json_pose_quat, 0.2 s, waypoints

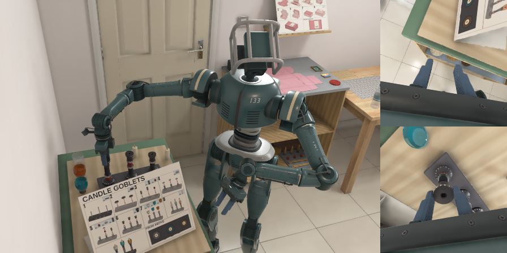R 483 -481 1029, 0 0 -100, -92 -38 0, 37. L 456 73 975, 40 -30 -86, -59 -81 1, 42. Base. Camera 1506 424 2115, -75 -36 -56, -45 89 3
{"right": {"position": [0.483, -0.481, 1.029], "rotation": [0.001, -0.832, 0.555, 0.003], "gripper": 0.037}, "left": {"position": [0.456, 0.073, 0.975], "rotation": [0.084, 0.919, -0.297, 0.246], "gripper": 0.042}, "base": [0.000, 0.000, 0.000]}

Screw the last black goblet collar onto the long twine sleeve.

{"right": {"position": [0.483, -0.482, 1.029], "rotation": [-0.002, -0.526, 0.850, -0.002], "gripper": 0.027}, "left": {"rotation": [0.084, 0.919, -0.300, 0.242]}}
